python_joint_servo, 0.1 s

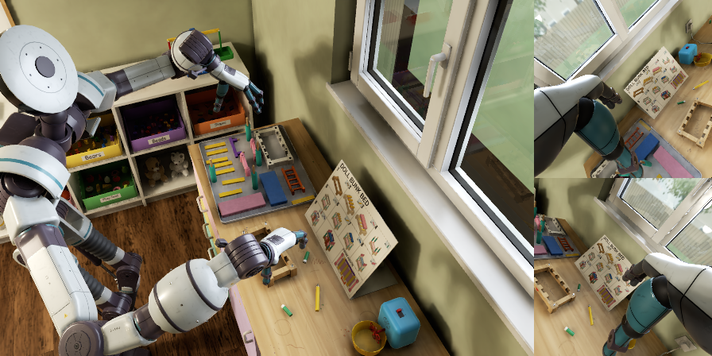R joints 78 53 -37 93 89 -72 -25, 781 -296 410, 10 12 -99, 60 79 16, 119, tips 21 -14 152, 34 129 154, 9 130 154. L joints 87 55 -36 128 65 -106 53, 605 248 527, 0 0 -100, -100 0 0, 119, tips 22 14 152, 30 -130 154, 6 -130 154. Torso joints 496. Base. Camera 843 -1106 1564, -8 70 -71, 100 6 -5
right.servo_j([1.353, 0.917, -0.651, 1.618, 1.555, -1.260, -0.439])
right.gripper.move(0.119)
right.move_thumb(0.021, -0.014, 0.152)
right.move_index(0.034, 0.129, 0.154)
right.move_middle(0.009, 0.130, 0.154)
left.servo_j([1.510, 0.964, -0.624, 2.231, 1.128, -1.856, 0.930])
left.gripper.move(0.119)
left.move_thumb(0.022, 0.014, 0.152)
left.move_index(0.030, -0.130, 0.154)
left.move_middle(0.006, -0.130, 0.154)
torso.move(0.496)
base.move(0.000, 0.000, 0.000)

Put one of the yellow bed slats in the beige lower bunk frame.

right.move_middle(0.008, 0.130, 0.154)
left.move_index(0.028, -0.130, 0.154)
left.move_middle(0.006, -0.118, 0.154)
